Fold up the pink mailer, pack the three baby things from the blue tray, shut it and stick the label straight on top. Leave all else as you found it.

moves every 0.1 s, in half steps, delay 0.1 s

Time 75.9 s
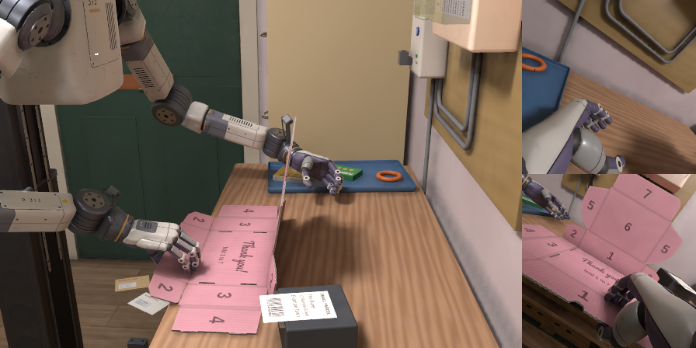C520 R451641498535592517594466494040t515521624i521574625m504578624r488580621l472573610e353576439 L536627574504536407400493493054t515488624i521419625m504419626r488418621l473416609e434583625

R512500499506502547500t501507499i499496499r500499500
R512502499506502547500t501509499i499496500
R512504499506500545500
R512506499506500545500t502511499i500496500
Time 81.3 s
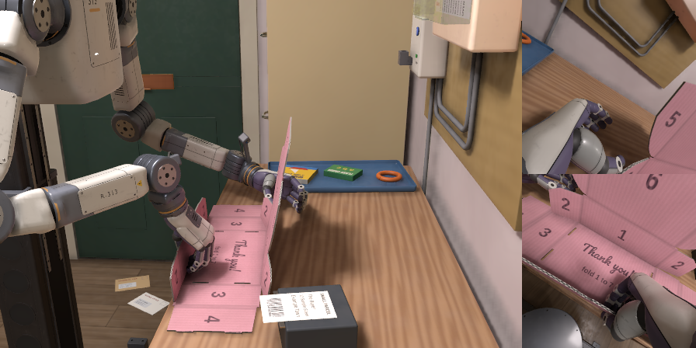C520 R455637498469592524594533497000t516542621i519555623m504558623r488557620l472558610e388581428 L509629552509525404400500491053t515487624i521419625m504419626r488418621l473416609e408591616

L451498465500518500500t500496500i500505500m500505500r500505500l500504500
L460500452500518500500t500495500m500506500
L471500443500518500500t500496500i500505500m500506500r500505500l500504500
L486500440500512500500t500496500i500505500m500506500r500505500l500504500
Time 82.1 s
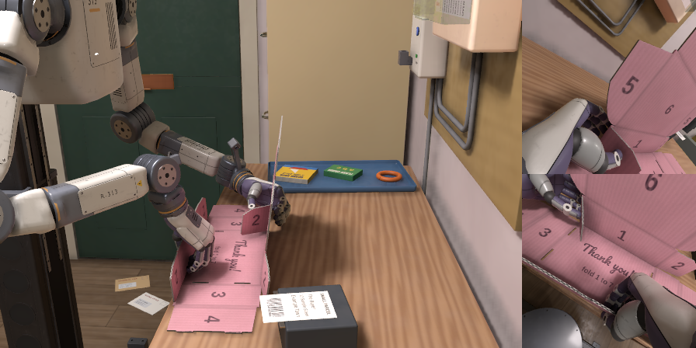C520 R455637498469592524594533497000t516541621i519555623m504558623r488557620l472558610e388581428 L498629533492526404400500508032t514478624i521429625m504431625r488428621l473425609e408592614

L500500478i500505500m500505500r500505500l500505500
L491504489498500502500i500505500m500505500r500505500l500505500
L486504497496500500500t500501500i500501500m500505500r500505500l500505500
L486502499496500500500m500502500r500505500l500505500
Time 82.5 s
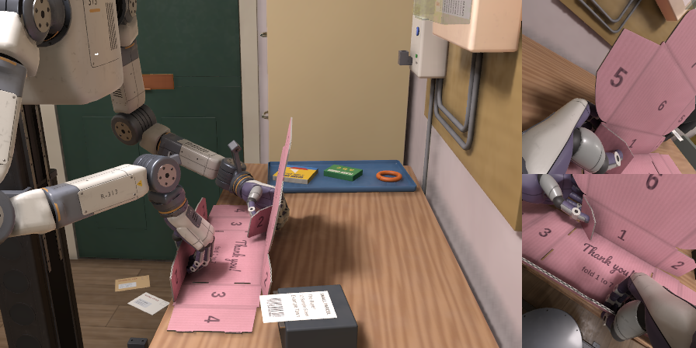C520 R455637498469592524594533497000t516541621i519555623m504558623r488557620l472558610e388582428 L498629529492524403400500508028t515480624i521434626m504437625r488435622l473432609e409592612

L486502499496500502500t501485497i500507498m500503498r500506500l500507500
L490502497t503471492i500515496m500506497
L494502497498500500500t505462485i500520492m501511495r500506498
Rt504526486r500498499 L496500498t503475490i499515494m501510496r501509497l500503499
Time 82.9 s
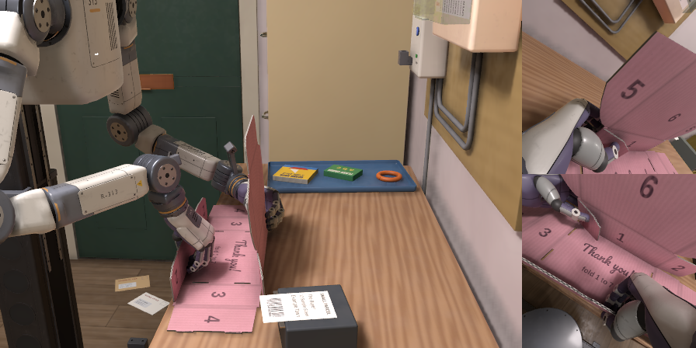C520 R455637498469592524594533497000t516541621i519555623m504558623r488557620l472558610e388582428 L495629529492521403400500508012t515468622i521441624m504439624r488439622l473438609e406593611

Lt502479491i499514494m501512496r501509497l500504499
Li499515494r501508497
L500500496t503478490i499516494m500512495r501508497l501503499
L503498494t503476489i499517494m500513495
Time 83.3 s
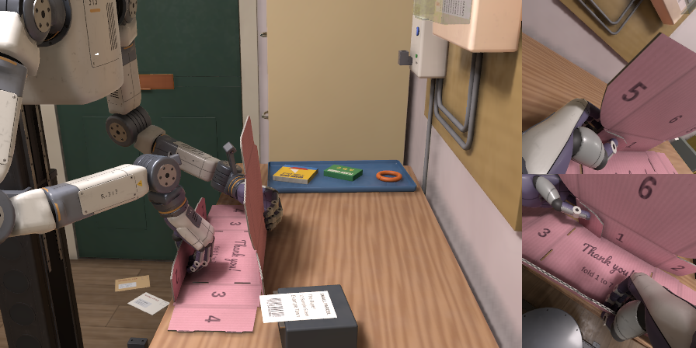C520 R455637498469592524594533497000t516541621i519555623m504557623r488556620l472558610e388582428 L495629530493521403400501508002t516461621i521445623m505443624r488442621l472441609e405593610

R494516499 L503500494m500513495
R494512499 L503500492
R494508499 L505500492
R496500504 L504500498
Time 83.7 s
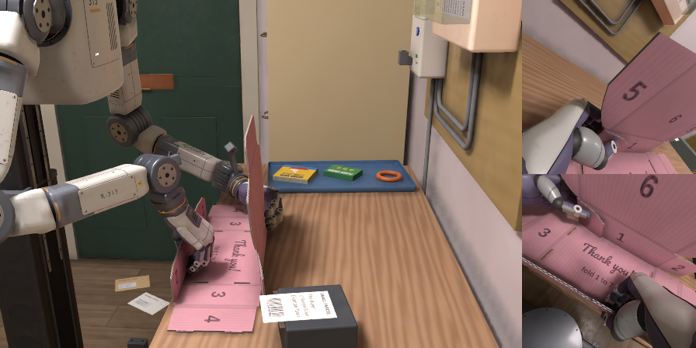C520 R455637498469592524594533497000t515541621i519555623m504557623r487556620l472558610e388582428 L496629530493521403400501508002t516462622i523446624m504445625r488443621l473442608e406593610

R499492512 L503500508i497517492m501513494r500507497l499499501
R505490527500498502500t504528485i501483493m500492497l500497500 L502498526500496502500
R511494537500494500500 L502500542500494502500t502472488i499520491m502514493
R514498538500490500500 L497504550500490500500m502514493l500501500
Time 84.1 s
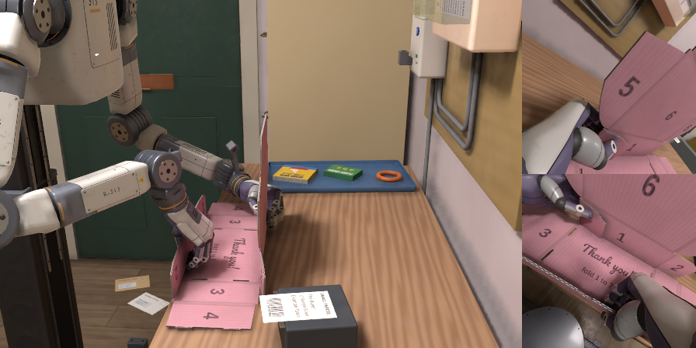C520 R455636500467592523594534497000t515541621i521555624m504557623r487557620l472558610e389583429 L497628531493521402400500507001t515462622i516446624m503446625r488446620l473441609e406593611

R517498534500486500500t503527486i496485493m500494498r500499500 L493502548500486500500
R518502524500482500500t501521491i496488495m500496499r500500501 L488502543502484502500
R517506516502480500500t501515494i498492497m500498499 L486502537502482502500
R513512509502484500500t501506498i501496499m500499499 L490502525500486500500
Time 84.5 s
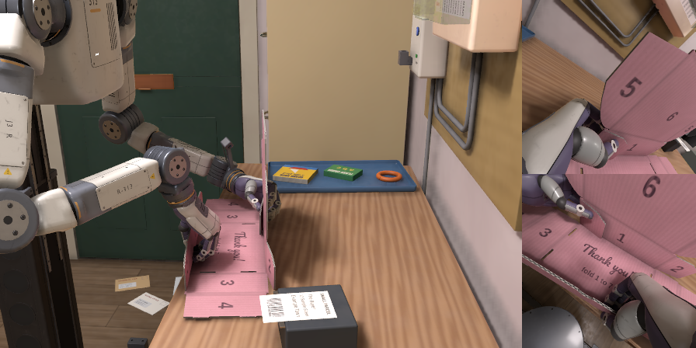C520 R458636506465592519594534507000t516541622i521555624m504556624r487556621l472555610e394585433 L496628542503521402400500497001t516463623i521446625m501446625r487446620l473442609e400592613

R510518505t501499500i502500500m500501500r500501499l500501500 L495502512500492500500t501472487i498520490m504515492r501505498l500501500
R506520505500496502500t501499499i502502500m500502500r500502499l500502500
R504518502t501501499
R502516502
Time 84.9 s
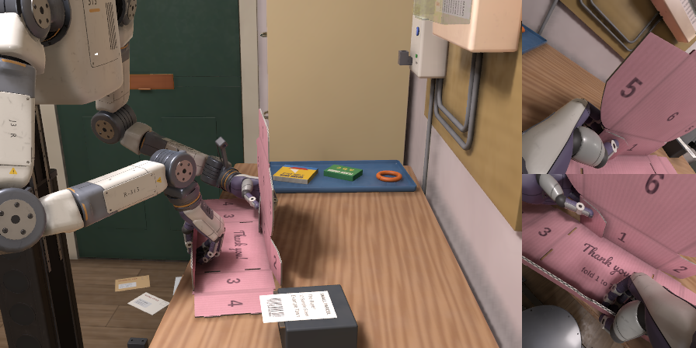C520 R459638507464592518593534512004t516536622i523555624m504554621r488554618l472557610e397585434 L495628545508521403400500492001t516463623i522446625m503446626r488446620l473443609e395591612

Ri501501500
Rt501504499m500505503r499505503
Rt501505499m500506504r499506503
Rt499498502i497504502m500508505r500503504
Rt499502501i497502501m500506504r500502504
Rt500505499i498500500 Le488504477
